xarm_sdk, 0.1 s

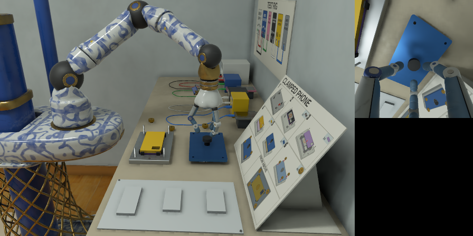R 550 -57 80, 1 1 -100, 100 -1 1, 47, tips 0 -32 146, 27 16 146, -27 15 146. Base. Camera 500 -982 505, -5 92 -38, 100 5 -1
arm.set_servo_cartesian([550.3, -57.0, 79.7, 179.6, -0.5, 89.5])
arm.set_gripper_position(279)
arm.move_thumb(0.0, -32.4, 146.3)
arm.move_index(26.6, 15.5, 146.3)
arm.move_middle(-26.7, 15.3, 146.3)
base.move(0.0, 0.0, 0.0)

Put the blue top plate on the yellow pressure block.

arm.set_servo_cartesian([549.8, -56.2, 73.5, 179.6, -0.4, 89.4])
arm.set_gripper_position(285)
arm.move_thumb(0.0, -32.0, 146.4)
arm.move_index(27.3, 15.8, 146.5)
arm.move_middle(-27.4, 15.6, 146.4)
